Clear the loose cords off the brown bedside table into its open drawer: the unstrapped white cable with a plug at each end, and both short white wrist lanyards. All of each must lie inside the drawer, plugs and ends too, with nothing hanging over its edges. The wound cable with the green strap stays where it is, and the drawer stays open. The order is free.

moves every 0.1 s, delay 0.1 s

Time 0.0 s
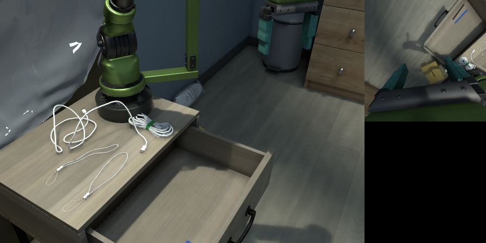C537 R556581427501600491405498468094e478526442

hold
R497501497499501500500
R493502491498502499495
R486503482495505498500
R477505473492508497494
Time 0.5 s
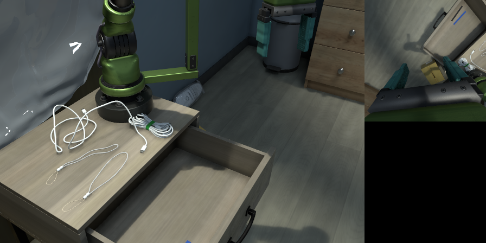C537 R552582423502599487404499472089e474524443

R469507465489510497500
R463509459488511497495
R459511458487512498500
R456513459486513499495
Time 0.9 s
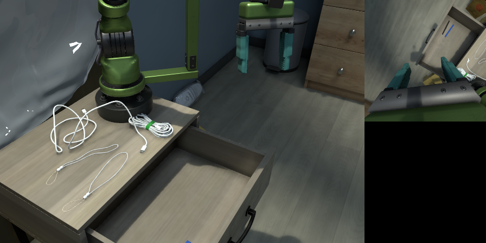C537 R537586406503595469401500489078e464519453

R454515462486513500500
R452517466486514502495
R451519470486514503500
R450521473486513504495
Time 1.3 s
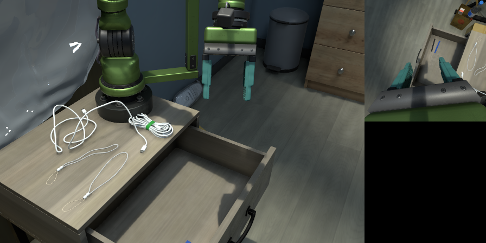C537 R516594390493586450401498510068e461517463

R449523477488513504500
R449525481489513504495
R448527485491513504500
R449529489493513503495
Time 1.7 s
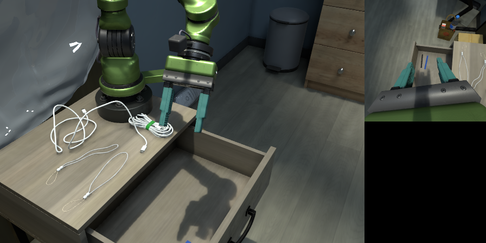C537 R493605381477576440405495530058e461517462

R450530493495512501500
R451531496497511500495
R453532499498510499500
R456533501499509499496
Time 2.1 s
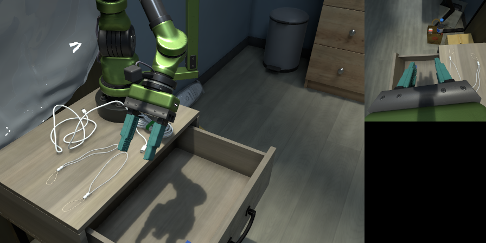C537 R471619379467573440411497545048e459519454

R458532503499508499500e489507475
R460532505499507498497
R464529505499506498500
R469525504499505499500
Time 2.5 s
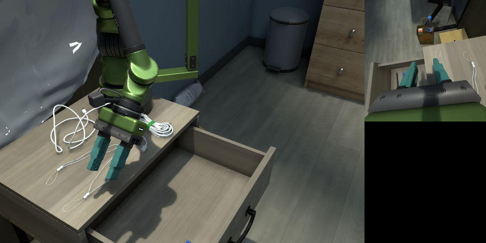C537 R454633381462573443416499555041e454522443

R477519504499504500500
R485513503500503500500
R492507501
R497502500
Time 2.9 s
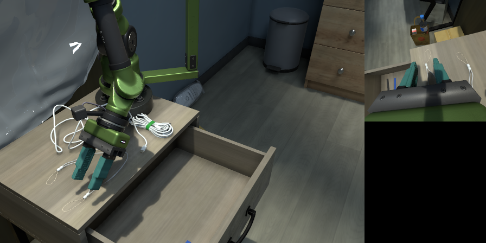C537 R446639382460573445419500559041e451525437

hold
hold
R500500500500500500497
R500502499
R499504498
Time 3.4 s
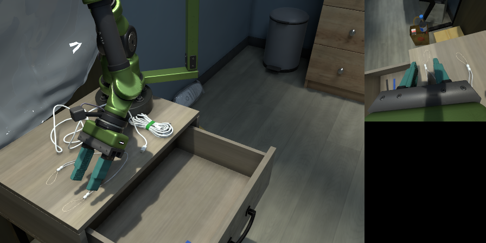C537 R446640382460573445419500559041e450525436

R499507497500500500492
R499510497500500500490
R499511497
R499511496
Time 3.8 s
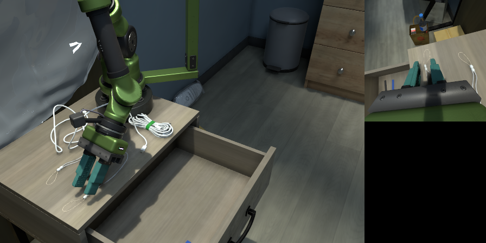C537 R445644381460573445419500559028e449528431

R499508497
R499505498
hold
R500501500500500500497
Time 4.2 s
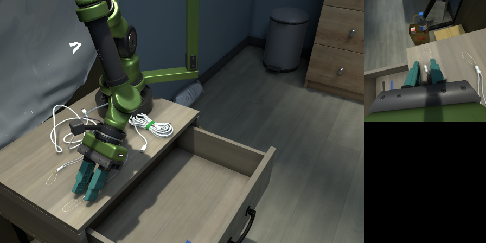C537 R445646380460573445419500559028e449530428

hold
R500501500500500500472
hold
hold
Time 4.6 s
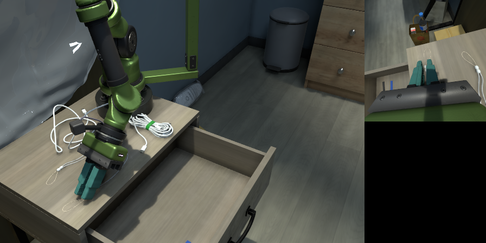C537 R445646380460573445419500559006e449530428

hold
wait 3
R502494499
R504485498500499500500
R508472497499499500500
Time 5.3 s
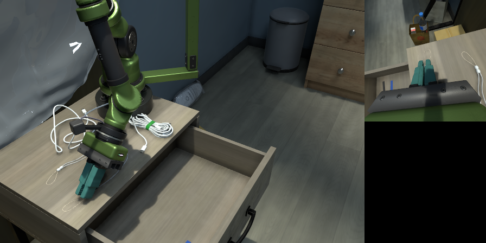C537 R446644379460573445419500558006e450528431

R512462497499499501500
R518457496499498501500
R523457496499498501500
R529460496498498501500
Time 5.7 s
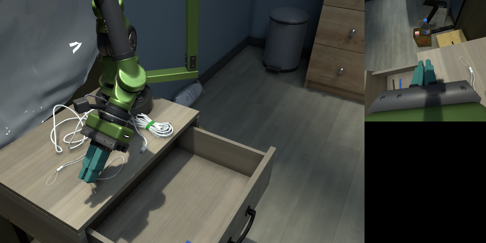C537 R452627378461572443417500556006e455520450

R533464495498498501500
R535470496498498501500
R535476497498498501500
R528483497
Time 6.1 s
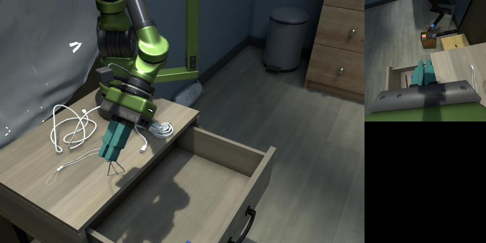C537 R467612376462569439416500554006e459518458

R518490498499499501500
R509496499
hold
hold
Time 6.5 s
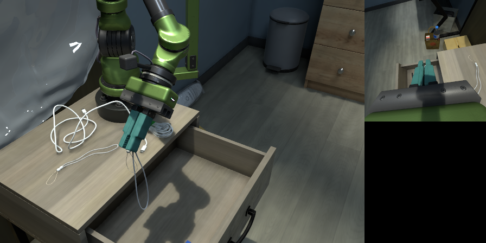C537 R474608376461568438415500553006e460518457

hold
hold
hold
R500500500
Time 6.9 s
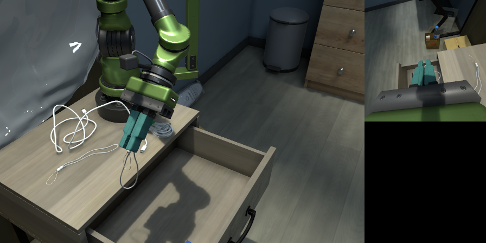C537 R474609376462568438415500553006e460518457

hold
hold
hold
hold
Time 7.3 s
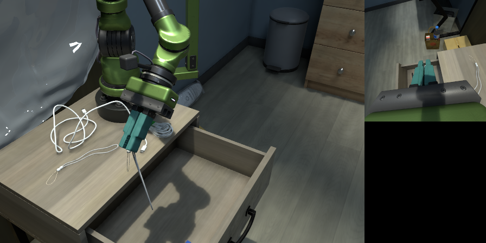C537 R474609376461568438415500553006e460518457

hold
hold
hold
hold
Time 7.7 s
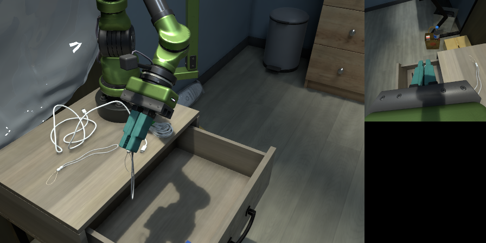C537 R474609376461568438415500553006e460518457

hold
hold
hold
hold
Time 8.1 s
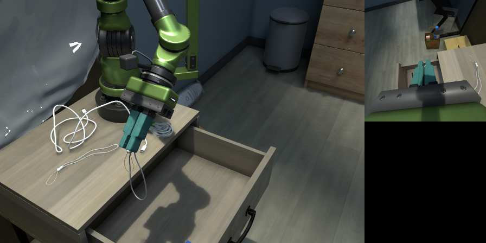C537 R474609376461568438415500553006e460518457

hold
hold
hold
hold
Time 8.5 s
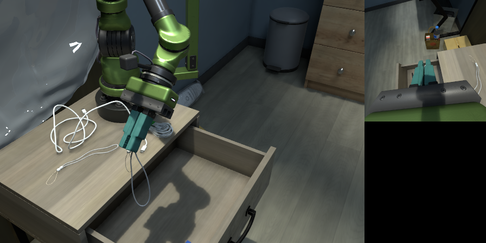C537 R474609376461568438415500553006e460518457

hold
hold
hold
hold
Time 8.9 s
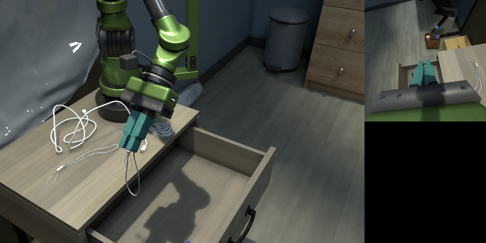C537 R474609376461568438415500553006e460518457

hold
hold
hold
hold
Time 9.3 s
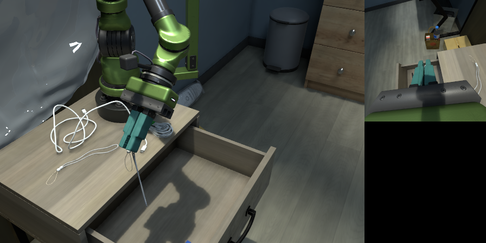C537 R474609376461568438415500553006e460518457

hold
hold
hold
hold
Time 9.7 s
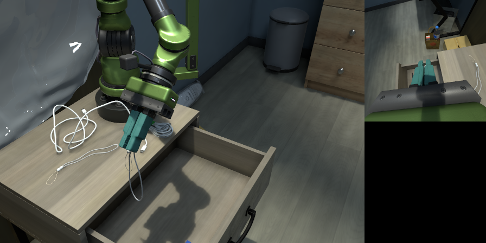C537 R474609376461568438415500553006e460518457

hold
hold
hold
hold
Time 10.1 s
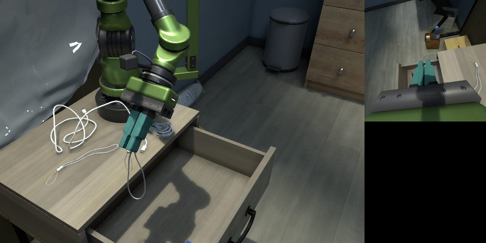C537 R474609376461568438415500553006e460518457

hold
hold
hold
hold
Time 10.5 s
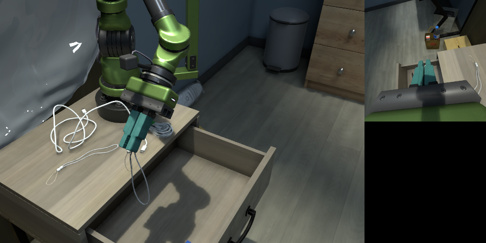C537 R474609376461568438415500553006e460518457

hold
hold
hold
hold
